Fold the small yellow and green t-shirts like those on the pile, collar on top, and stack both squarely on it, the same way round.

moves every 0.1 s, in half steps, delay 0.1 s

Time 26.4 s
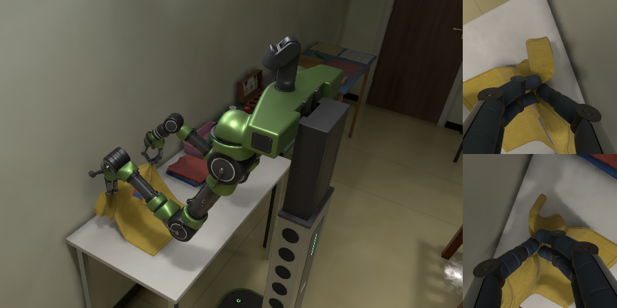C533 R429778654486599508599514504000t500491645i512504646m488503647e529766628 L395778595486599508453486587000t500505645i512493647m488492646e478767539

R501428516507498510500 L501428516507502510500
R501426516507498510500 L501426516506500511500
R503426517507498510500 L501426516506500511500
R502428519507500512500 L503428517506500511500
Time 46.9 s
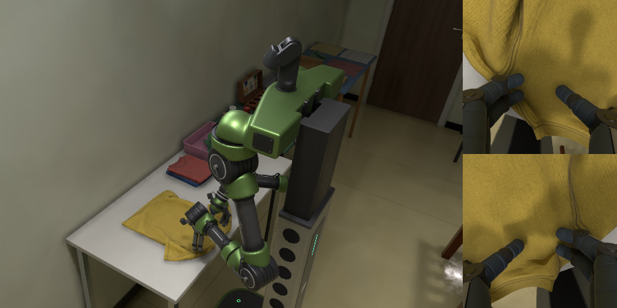C533 R509824601500600500577500564037t500472646i512528646m488527647e608768619 L491824571500600500519500598037t500528646i512473647m488474647e541765486

R528484493501502503500t500504499i500497499m500496499 L521484479500496500500m500499500
R524472505502506501500t500498501i500500501m500501501 L508470477500494500500t500502501
R518464517500506500500 L493462477i500499500
R513462528500506500500 L482462476500494500500
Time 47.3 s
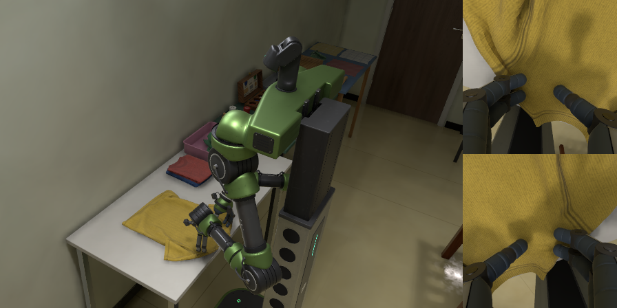C533 R513822600499600500578501563031t500476645i512525646m488524646e613766621 L495822568500600500517500599034t500526645i512475647m488475646e543763482

R510470540m500501500 L471472473
R508480548 L463482470
R506490554 L456490471500500500500
R502494556500498500500 L453494474
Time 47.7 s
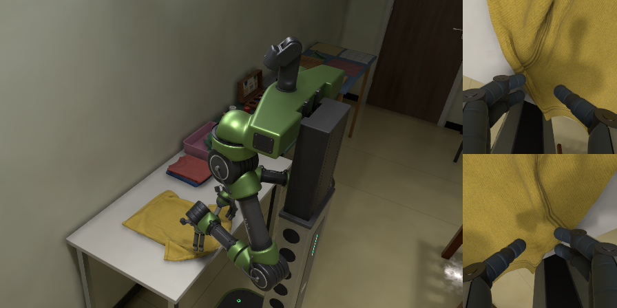C533 R515817605499600500579501561034t500474646i512526647m488525647e616764615 L490817564500600500514500599034t500526646i512475647m488474646e549762486

R500496557 L449496476
R496496556500496500500 L448498478
R494496557500496500500 L448498478
R494498557500494500500 L448498480500502500500
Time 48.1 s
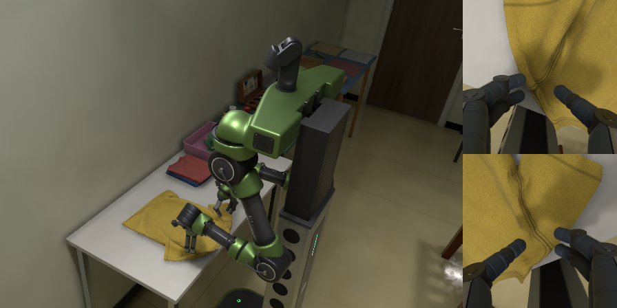C533 R515816615499600500579501562034t500474646i512526647m488526647e613765605 L482816559500600500514500599035t500526646i512475647m488474646e553764497

R491498558501494498500 L447498482
R492500556501492498500 L446498484
R489498557500492500500 L445500485498502499500
R488498554500492500500 L445498485497504501500
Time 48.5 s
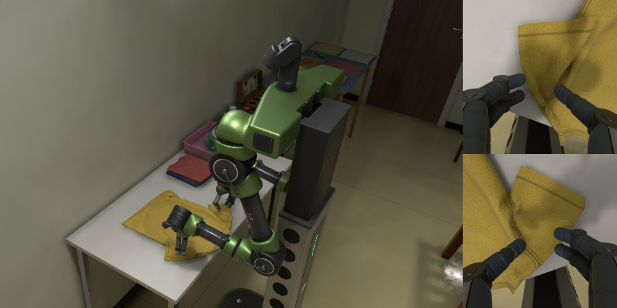C533 R514816624499600500576501565034t500474646i512526647m488526647e605768599 L474816556500600501515499599035t500526646i512475647m488474646e550768506

R487498551500492500500 L449498487
R490500544501492498500 L454498490
R492500536501492498500 L464500492500502500500
R494500526 L474500494
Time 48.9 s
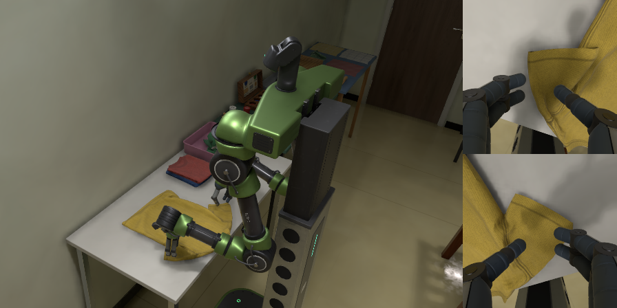C533 R512816633499600500573501568034t500474646i512526647m488526647e596771598 L465816554500600500517500599035t500526646i512475647m488474646e543771512

R497500516
hold
hold
hold
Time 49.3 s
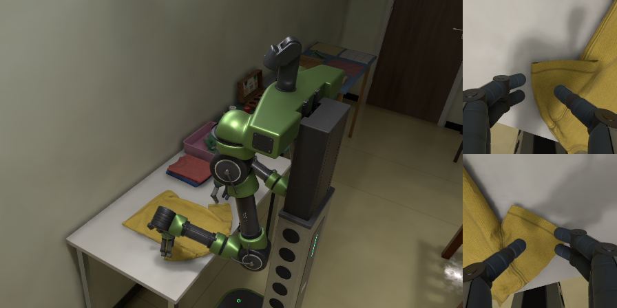C533 R511816637500600500571500570034t500474646i512526647m488526647e593772599 L461816553500600500518500598035t500526646i512475647m488474646e540772513

R503508499 L499508497
R504516497 L500518496
R505530498502500501500 L499532493
R508538497 L498540490
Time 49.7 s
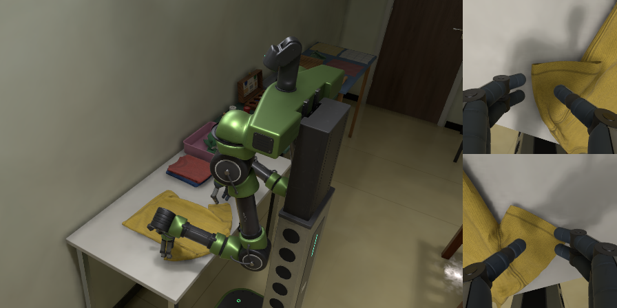C533 R511817637500600500571500570034t500474646i512526647m488526647e593772599 L461818553500600500518500598035t500526646i512475647m488474646e540772514

R507538499 L498536490
R507532499 L499528493500502500500
R504520500 L500516496
hold
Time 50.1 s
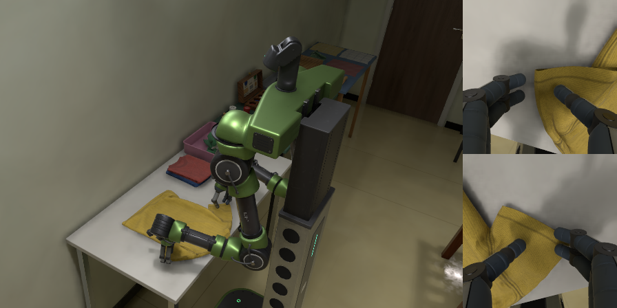C533 R512823637500600500571500570034t500474646i512526647m488526647e594771598 L461823552500600500518500598035t500526646i512475647m488474646e541772514

hold
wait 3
R500502500 L502502501
hold
R500504500500498500500
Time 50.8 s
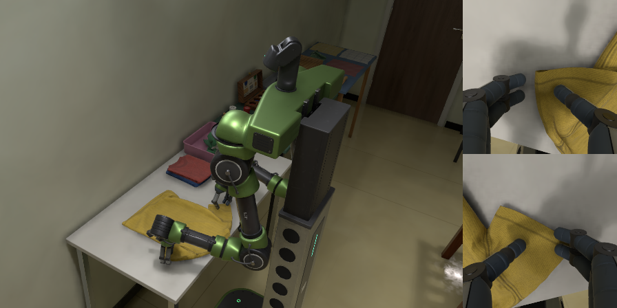C533 R513824637500600501571500570034t500474646i512526647m488526647e595771597 L461824551500600500518500598035t500526646i512475647m488474646e541772514

L501502498
hold
hold
hold
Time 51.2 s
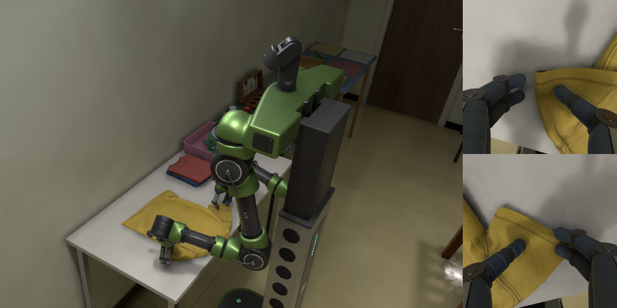C533 R512825637500600500571500571034t500474646i512526647m488526647e594771598 L461824551500600500518500598035t500526646i512475647m488474646e541772514

hold
R503500499 L501500498
R504502502 L503502495
R505504503 L502504490502502501500
R505504503 L502504486
R507504503 L502504481500504500500
R509504504 L501502478
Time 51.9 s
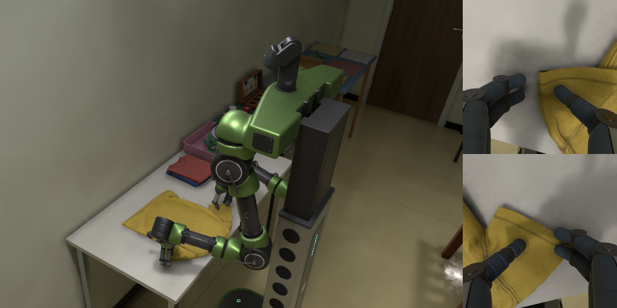C533 R513825637500600501571500571034t500474646i512526647m488525647e594771597 L461825550500600501519499598035t500526646i512475647m488474646e542772515

R509502504 L502502477499504502500
R511502505m500501500 L502502477499504502500
R511502505 L502502477500504500500
R511502505 L502502477500504500500
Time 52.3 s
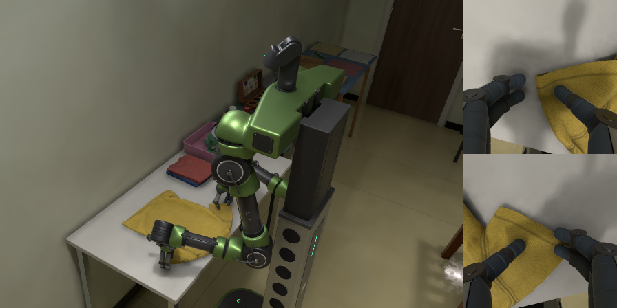C533 R514825638499600500571500571034t500473646i512526647m488525646e594771596 L461825546499600501521500598035t500526646i512475647m488474646e543772516

R509502504 L502502477500504500500
R509502504500502500500 L502502477498504499500
R508502506m500502501 L502502477498504499500
R510502507 L502502477498504499500
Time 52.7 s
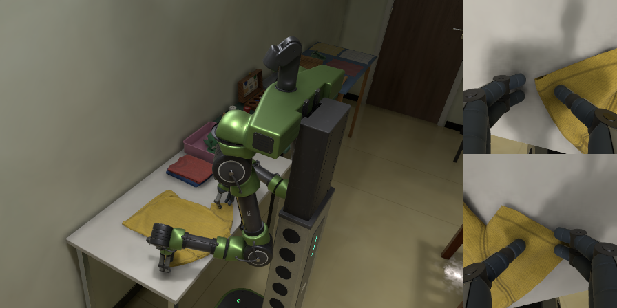C533 R515825639499600500571500570034t500473646i512526647m488525646e594771595 L461826543500600501524499597035t500527646i512475647m488474646e543772518

R510502507 L502502477499504502500
R509504504 L502502477499504502500
R509502504 L501502478499504502500
R509502504 L502502481498504499500
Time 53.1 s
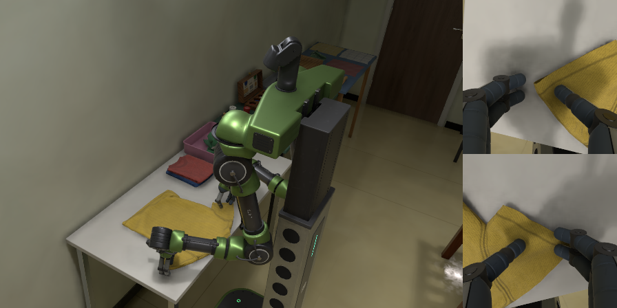C533 R517825640499600500572500570034t500473646i512526647m488525646e594771594 L462826539499600501526499597035t500527646i512475647m488474646e543772520

L503502484
R505502503m500503501 L501502487498502499500
hold
hold
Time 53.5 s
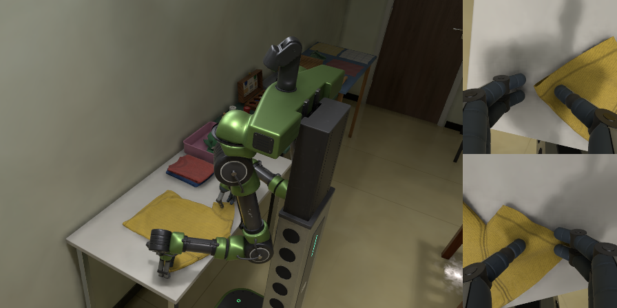C533 R518825640499600500572500570034t500473646i512526647m488525647e594770593 L462826536500600501528499596035t500527646i512475647m488474646e543772522

Rt500499500
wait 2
Rm500504501 L499492502t500497500i500502500m500502500
L497478505498498499500t500497499
L492460512498496499500t500490497i500508498m500507498
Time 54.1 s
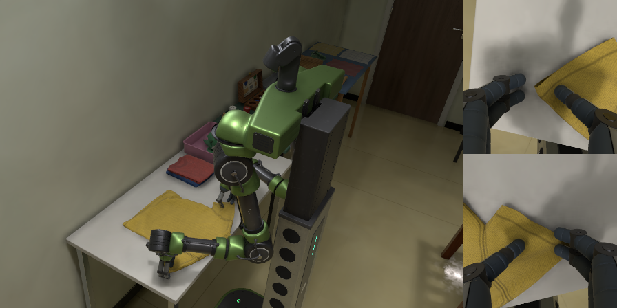C533 R518825640499600500572500570035t500473646i512526647m488525647e594770593 L462825536500600501528500596035t500527646i512475647m488474646e543772522

Rt500500499m500503500 L490446522498494499500t500499500i500501500m500501500
Rm500503500 L485442542500494500500t500493498i500506499m500505499
L483448565t500502501i500499501m500500501
L484458583500496500500t500497500i500503500m500503500
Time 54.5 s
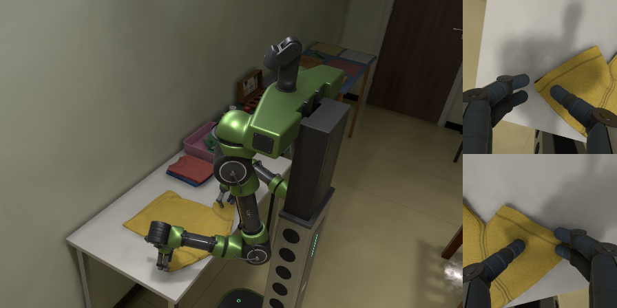C533 R518825640500600500572500570035t500473645i512526647m488526646e594770593 L460818539500600500525500597025t500521644i512479646m488478646e541772520

Rt500501501 L484466592t500503502i500498501m500499501
L489474594
Rm500502501 L490478597502498501500
L492484598
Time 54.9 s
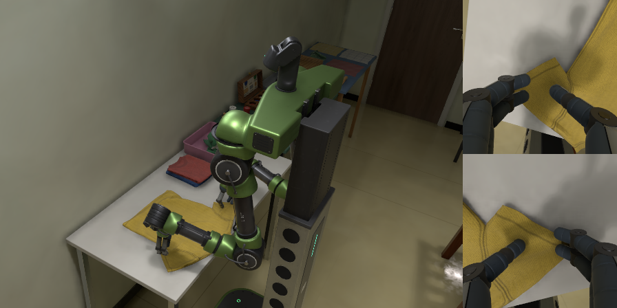C533 R518825640500600500572500570035t500473645i512526647m488526646e594770593 L457811553500600499523501597025t500521645i512479647m488479646e534774515

Rm500501501 L494486599502498501500
L494488599
L494488599
L494490599
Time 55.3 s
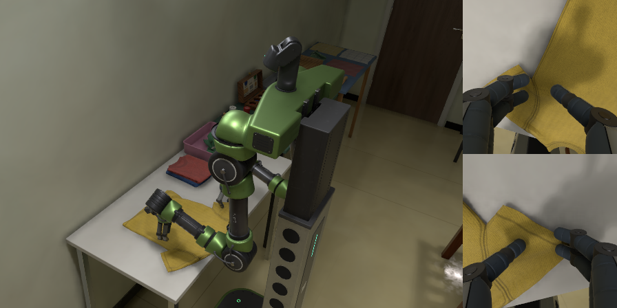C533 R518825640499600500572500570035t500474646i512526647m488526647e594770593 L456809570500600499522501597026t500522646i512479647m488479647e526775514

Rm500501501 L494492599
L494494599502498501500
L496496599
Rm500501500 L496496599
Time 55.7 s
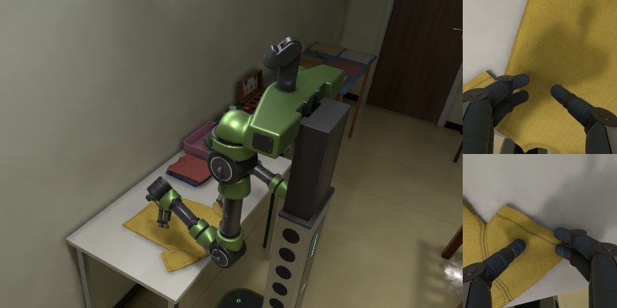C533 R518825640500600500572500570035t500474646i512526647m488526647e594770593 L454808586500600499522501598026t500522646i512479647m488479647e516776519

L495498601
L494500599
L494502599503502499500
L496504598
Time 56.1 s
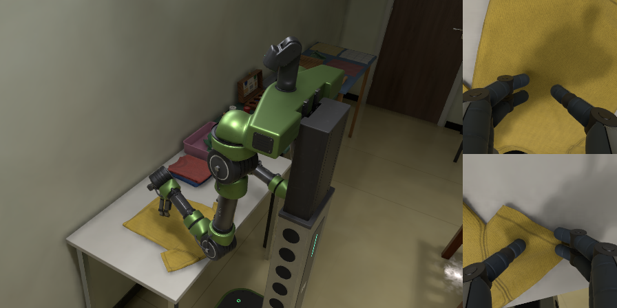C533 R518825640500600500571500570035t500474646i512526647m488526647e594770593 L453808603500600499522501598026t500522646i512479647m488479647e507776527

Rt500499500m500500501 L496506598
L498506598500502500500
L498508598500504500500
L498510598502504501500
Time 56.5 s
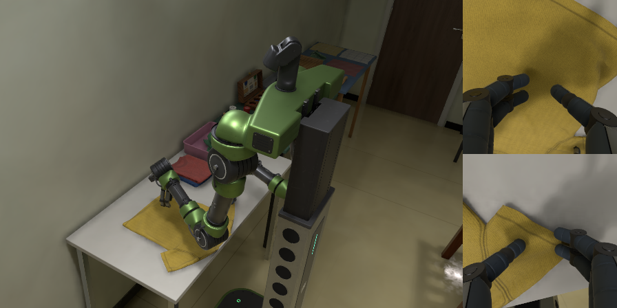C533 R518825640500600500571500570035t500473645i512526647m488526647e594770593 L452809620500600499523501597026t500522646i512479647m488479647e500774538

L497512596502504501500
Rm500501500 L497514596502504501500
L497518596502504501500
L496524593502506501500
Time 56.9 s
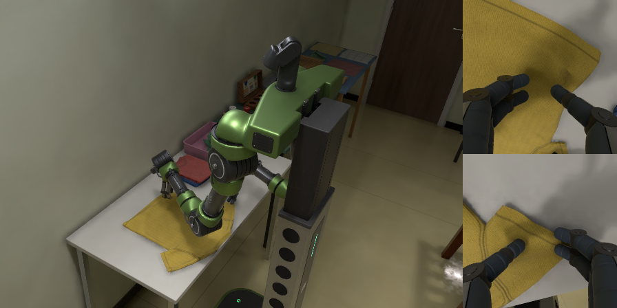C533 R518825640500600500571500570035t500473645i512526647m488525647e594770593 L452811637500600499525501597026t500522646i512479647m488479647e494770549

Rt500501500 L494532588502506501500
L493544567502506501500
L494554546
L496552522502504501500
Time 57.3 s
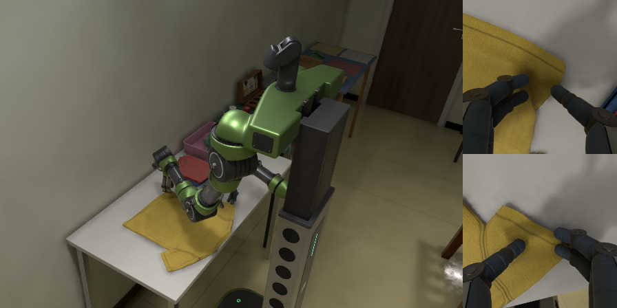C533 R518825640500600500571500570035t500473645i512526647m488525647e594770593 L450817652500600499528501596026t500522646i512479647m488479647e490764561

L498542510
L498524504
hold
hold
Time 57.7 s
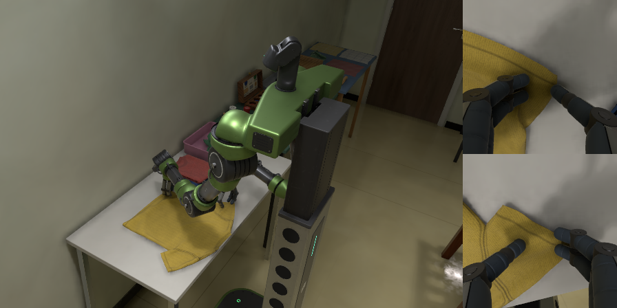C533 R518825640500600500571500570035t500474645i512526647m488526647e594770593 L450824655500600499530501595026t500522646i512479647m488479647e488762564

L501500498
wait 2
Rt500500501
L501500498
L501502498
hold
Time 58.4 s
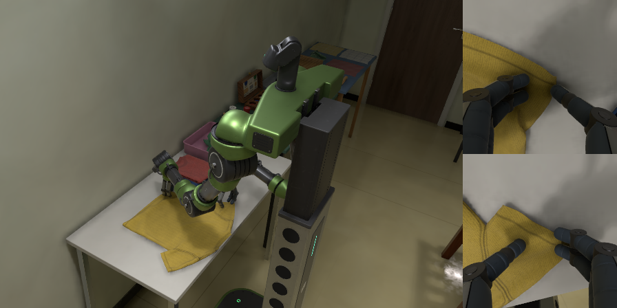C533 R518825640499600500571500570034t500474646i512526647m488526647e594770593 L450825655500600500530500595026t500522646i512479647m488479647e488762564

Rt500499500 L501504498
hold
hold
L501502498
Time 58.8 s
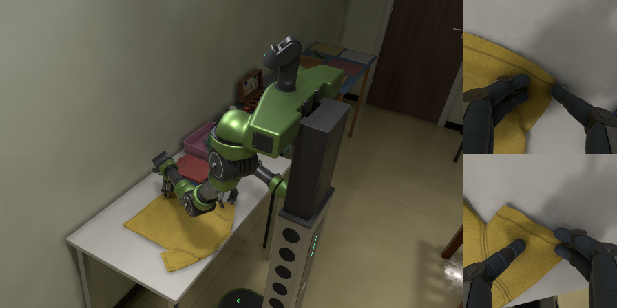C533 R518825640499600500571500570035t500473646i512526647m488526647e594770593 L450826655500600500530500595026t500522646i512479647m488479646e488762564

Rt500499499
hold
Lm500499500
Li500499500
hold
Rt500500501 L499502502
L498502504m500499501
L496502509
L494502513
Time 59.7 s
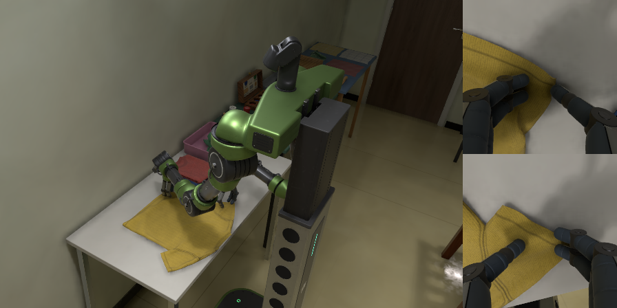C533 R518825640500600500571500570035t500473645i512526647m488525646e594770593 L449826655500600500530501595026t500522646i512478646m488479646e488761565

L492502516
L493502519
L493502519
L492502516501502498500
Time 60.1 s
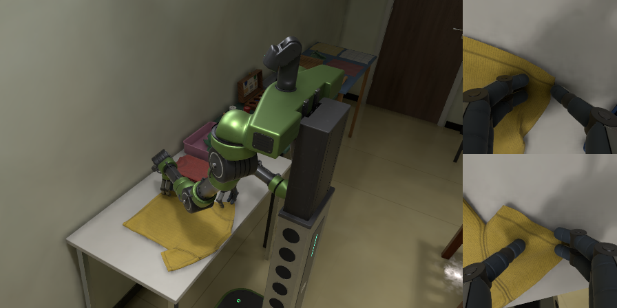C533 R518825640499600500571500570035t500473646i512526647m488525646e594770593 L448826658500600499530501595027t500522646i512478646m488478647e486759568

L493502515
L495500511
hold
hold
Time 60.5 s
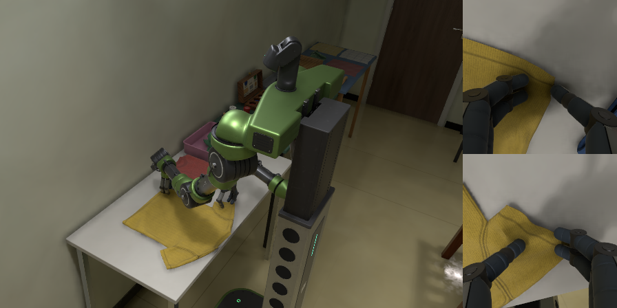C533 R518825640499600500571500570035t500473646i512526647m488525646e594770593 L447825661500600499530501595027t500522646i512478646m488478647e485756571

L500502500
Li500501501
hold
Rt500501500 Lm500501500
Rm500501501 Li500501500
R501504498
L501504498
hold
Rt500499500
L501504498
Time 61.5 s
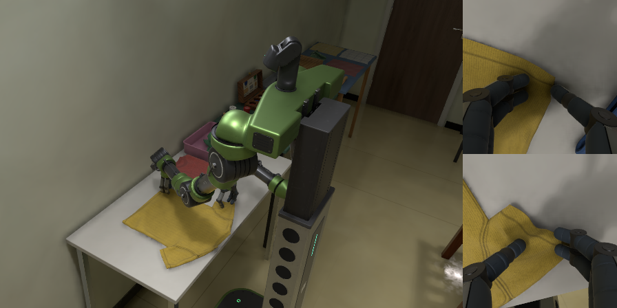C533 R518825640500600500572500570035t500473645i512526647m488525647e594770593 L447826661500600500530500595026t500522646i512479647m488479646e484756571

Lm500500499
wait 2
Rt500501500i500498500m500499500 Lt500498500i500502500m500501500
Rt500505500i500494500m500495500 Lt500494500i500505500m500503501
L501504498
Rt500505500i500494500m500495500 Lt500494500i500505500m500504500
Rt500505500i500494500m500495500 L501506498t500494500i500505500m500505500
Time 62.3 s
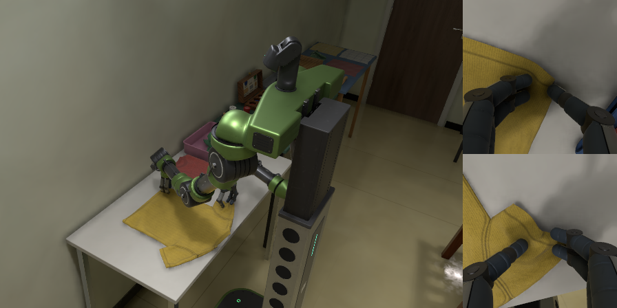C533 R518825640499600500571500570027t500477645i512521647m488522646e594770593 L447826661500600500530500595018t500517646i512483646m488481646e484756571

Rt500505500i500494500m500495500 Lt500494500
Rt500505500i500494500m500496500 Lt500494499i500504500m500504500
Rt500504500i500494499m500496500 L504504497t500494500i500504501m500504501
R500506500t500504500i500494499m500496500 Lt500495500m500504501
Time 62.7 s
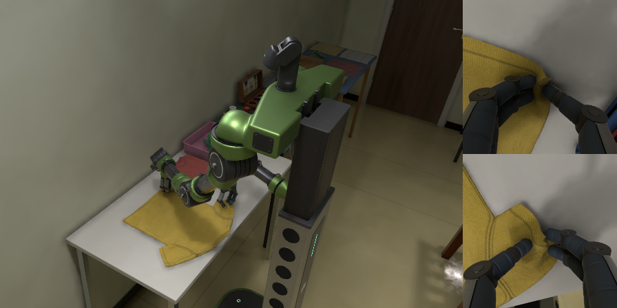C533 R518825640499600500571500570015t500482645i512514647m488516646e594770593 L447826661500600500530500595006t500510645i512487646m488486646e484756571

Rt500504500i500495500m500496500 Lt500495500i500504500m500504500
R502504501t500504500i500496500m500496500 L503506499500500500500t500494500i500505500m500505500
R503504499t500504500i500496500m500496500 Lt500493499i500506500m500505500
Rt500504501i500495500 L501506498t500498499i500501500m500506500
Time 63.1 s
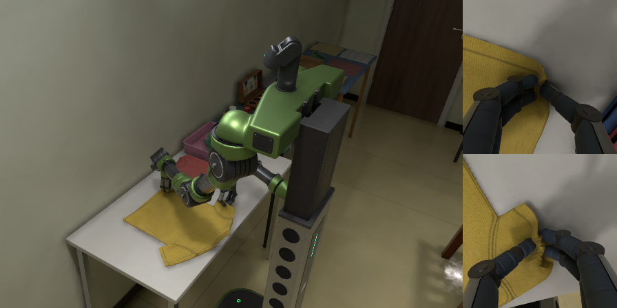C533 R518825640499600500571500570006t500487645i512508647m488512646e593770593 L447825661500600500530500595001t500507647i512489647m488489647e484756571

Rt500504501i500495500m500497501 Lt500490495i500507497m500507497
Rt500504500i500495500m500497501 L502506496t500480490i500514494m500514494
Rt500499500i500494500m500496501 Lt500473485i500520491m500519491
Rm500495500 Lt500473484i500521491m500520491
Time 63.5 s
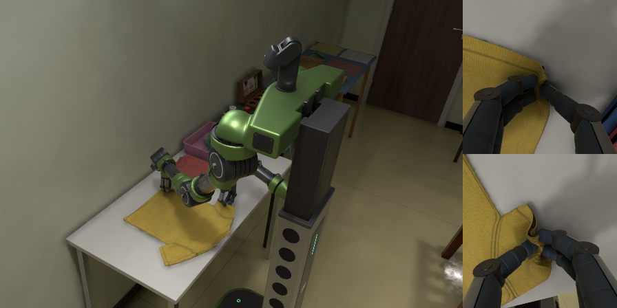C533 R518825640499600500571501570000t500490646i512505648m488508647e594770593 L447825661500600500530500595000t500507647i512489647m488490647e484756571

Rm500494500
R503504499m500495500
Rt500503499i500495498m500499499
R501504498t500512495i500489494m500493496
Rt500520490i500483490m500487492
Rt500524487i500480488m500484491
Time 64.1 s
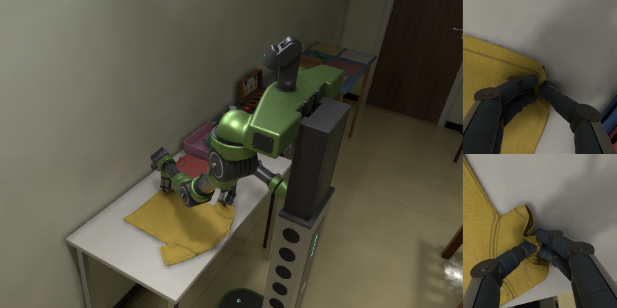C533 R518825641499600500571500570000t500489645i512502647m488503646e593771593 L447825661500600500530500595000t500506647i512489647m488490647e484756571

Rt500523488i500481489
hold
R501504498 L502506496
hold
hold
hold
hold
R503506499
R503504499
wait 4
R501498498 L502504496501500498500
R501490498501502498500 L502500496504500497500
R498478495502502496500 L500496496506500496500
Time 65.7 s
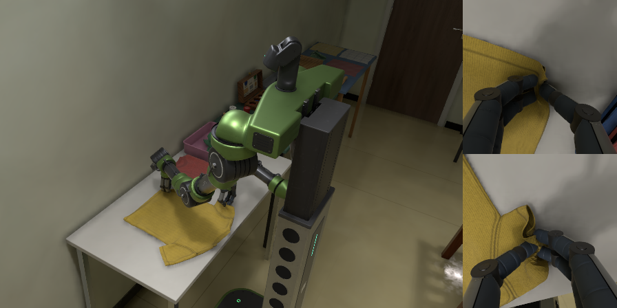C533 R518826640499600500572500570000t500489645i512501647m488502645e594770593 L447825661500600500530500595000t500506647i512489647m488490647e484756571

R497466492502504496500 L500492496508502497500i500521490
R493458488504506497500 L499486493509502495500
R492452485504506497500 L499480493511502494500
R489450482506506496500 L498480490512502493500
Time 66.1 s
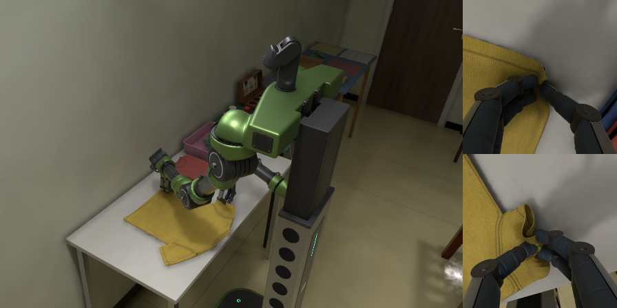C533 R517821640501600501573498568000t500489645i512501647m488502645e595770594 L447824661502600503531496595000t500507647i512489647m488490647e484758569

R486450478506508496500 L496482489512502493500
R482452472505508498500 L494482489512502493500
R480456467504508497500 L494484489511502494500
R478460463504506497500 L494484489511502494500
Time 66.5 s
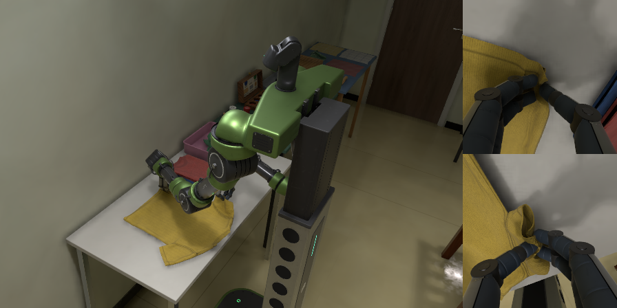C533 R515813636503600504576495565000t500489645i512501647m488502645e597770597 L446821660506599510531488594000t500507647i512489647m488490647e484759566

R477466460504506497500 L493486486511502494500
R476470458505508498500 L492488485511502494500
R475474455504508500500 L492490485510502493500
R473478454504508500500 L492490485510502493500
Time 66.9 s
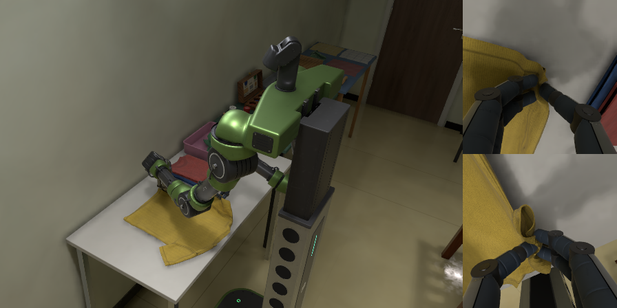C533 R511807630505600507578492562000t500490645i512501647m488502645e598771603 L445819658510598517532481593000t500507647i512490647m488490647e484761562

R474482452504508500500 L492490485511502494500
R472484452505508498500 L492492483511502494500
R472488452 L492494483511502494500
R470492451504504497500 L492496483509502495500
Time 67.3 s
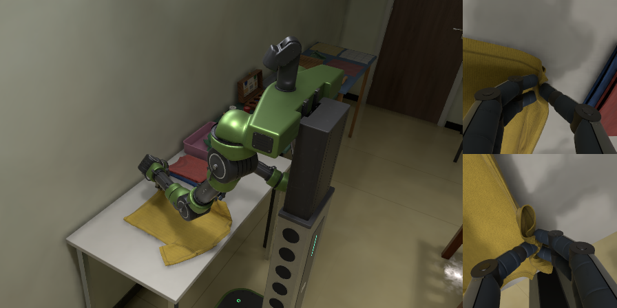C533 R506803623506599509581489558000t500490645i512501647m488502645e598772610 L444818656513596523532474591000t500506647i512490647m488490647e484762559

R470498451504502497500 L492498483509502495500
R470502451 L492500485511502494500
R473506450505500498500 L492500485511502494500
R473508450 L492500485511502494500
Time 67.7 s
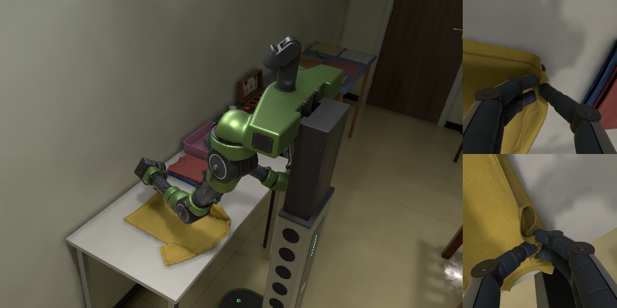C533 R501803615508599512582487556000t500490645i512501647m488502645e593774615 L442817654517595528532468589000t500506647i512490647m488490647e483764557

R472512452505500498500 L492500483511502494500
R473516454 L492502483511502494500
R473520454504500497500 L492504483511502494500
R475524455504500497500 L492506485511502494500
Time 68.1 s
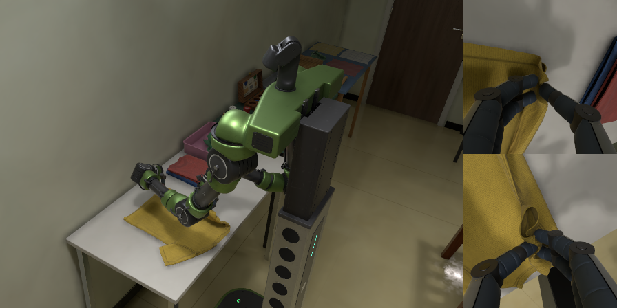C533 R496805607509599514581484556000t500490645i512501647m488502645e587775618 L441818651520592534532461586000t500507647i512490647m488490647e482764554

R476528458505500498500 L493506488511502494500
R479534464505500498500 L494508489511502494500
R480540467505500498500 L494510489511502494500
R485544471504500497500 L496512489514502493500
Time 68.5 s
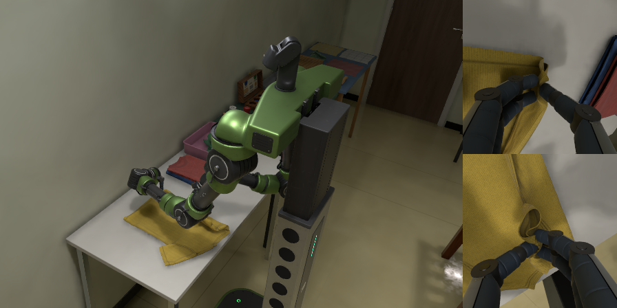C533 R492809600511598517581481555000t500490645i512501647m488502645e581776618 L439819649524589540532454583000t500507647i512490647m488490647e481765552

R487548476505500498500 L497512492514502493500
R491546482 L496512494513502495500
R493542488504500497500 L498510495511502496500
R495534491 L500508496508502497500
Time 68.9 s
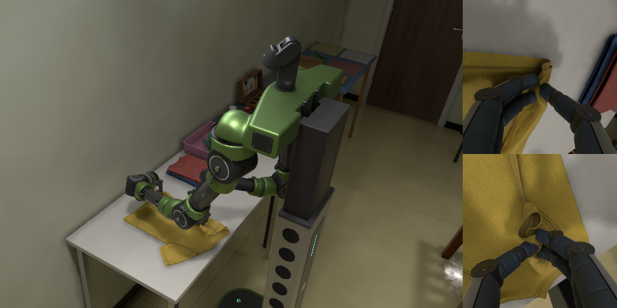C533 R489817596512597520581478555000t500490645i512501647m488502645e578776618 L438821648527584546531447579000t500507647i512490647m488490647e480765551

R498526495503500499500 L501506498506500496500
L501504498
R501506498 L501502498503500499500
hold
